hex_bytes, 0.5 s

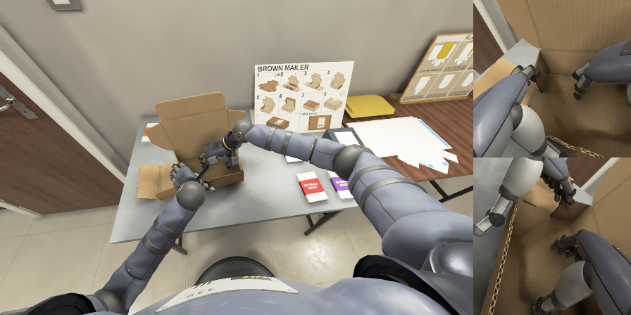R -81 601 393, 2 100 -1, -99 2 12, 90, tips 15 -6 124, 21 100 126, 4 99 125, -13 100 122, -27 97 106. L -146 586 333, 23 90 37, 80 4 -60, 96, tips 16 36 106, 21 -130 107, 4 -131 108, -12 -131 104, -31 -125 83. Base. Head -6 54. Camera 628, 0 81 59, 100 0 0

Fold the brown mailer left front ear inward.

80280B8F98008008000FB8008008008008008008008008008008008008008008008257B35BD7298059780007F2801800800800800800800800800800800800800800800800800800800
